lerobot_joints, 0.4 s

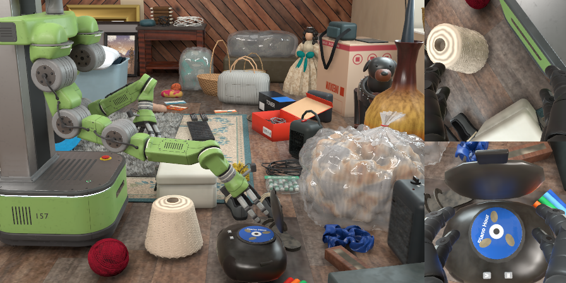R joints 11 17 48 24 34 -61 80, 749 -267 222, 63 12 -77, 17 -99 -2, 107, tips 18 -61 147, 18 62 147, -18 61 147, -18 -61 147. L joints -7 -60 82 96 87 -147 40, 317 56 323, 0 -44 -90, -78 56 -28, 126, tips 18 74 147, 18 -74 147, -18 -74 147, -18 74 147. Torso joints 74. Camera 664 -1821 931, -4 95 -30, 100 4 0
{"right_j1.pos": 11.0, "right_j2.pos": 17.0, "right_j3.pos": 48.1, "right_j4.pos": 23.6, "right_j5.pos": 34.0, "right_j6.pos": -61.2, "right_j7.pos": 79.7, "right_grip.pos": 85, "right_thumb_x.pos": 18.4, "right_thumb_y.pos": -61.1, "right_thumb_z.pos": 146.7, "right_index_x.pos": 18.4, "right_index_y.pos": 62.0, "right_index_z.pos": 147.0, "right_middle_x.pos": -18.4, "right_middle_y.pos": 61.4, "right_middle_z.pos": 146.9, "right_ring_x.pos": -18.4, "right_ring_y.pos": -60.8, "right_ring_z.pos": 146.7, "left_j1.pos": -7.3, "left_j2.pos": -59.7, "left_j3.pos": 82.2, "left_j4.pos": 96.3, "left_j5.pos": 87.5, "left_j6.pos": -146.8, "left_j7.pos": 40.2, "left_grip.pos": 100, "left_thumb_x.pos": 18.4, "left_thumb_y.pos": 74.0, "left_thumb_z.pos": 146.6, "left_index_x.pos": 18.4, "left_index_y.pos": -74.1, "left_index_z.pos": 146.5, "left_middle_x.pos": -18.4, "left_middle_y.pos": -74.1, "left_middle_z.pos": 146.5, "left_ring_x.pos": -18.4, "left_ring_y.pos": 74.0, "left_ring_z.pos": 146.6, "t1.pos": 73.7}

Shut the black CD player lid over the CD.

{"right_j1.pos": 9.7, "right_j2.pos": 21.8, "right_j3.pos": 54.8, "right_j4.pos": 20.4, "right_j5.pos": 33.3, "right_j6.pos": -73.9, "right_j7.pos": 88.6, "right_grip.pos": 67, "right_thumb_x.pos": 18.4, "right_thumb_y.pos": -52.5, "right_thumb_z.pos": 146.9, "right_index_x.pos": 18.4, "right_index_y.pos": 45.4, "right_index_z.pos": 147.0, "right_middle_x.pos": -18.4, "right_middle_y.pos": 44.6, "right_middle_z.pos": 146.9, "right_ring_x.pos": -18.4, "right_ring_y.pos": -42.6, "right_ring_z.pos": 146.6, "left_j1.pos": -7.3, "left_j2.pos": -59.7, "left_j3.pos": 82.2, "left_j4.pos": 96.3, "left_j5.pos": 87.5, "left_j6.pos": -146.8, "left_j7.pos": 40.2, "left_grip.pos": 100, "left_thumb_x.pos": 18.4, "left_thumb_y.pos": 74.0, "left_thumb_z.pos": 146.6, "left_index_x.pos": 18.4, "left_index_y.pos": -74.1, "left_index_z.pos": 146.5, "left_middle_x.pos": -18.4, "left_middle_y.pos": -74.1, "left_middle_z.pos": 146.5, "left_ring_x.pos": -18.4, "left_ring_y.pos": 74.1, "left_ring_z.pos": 146.5, "t1.pos": 73.6}
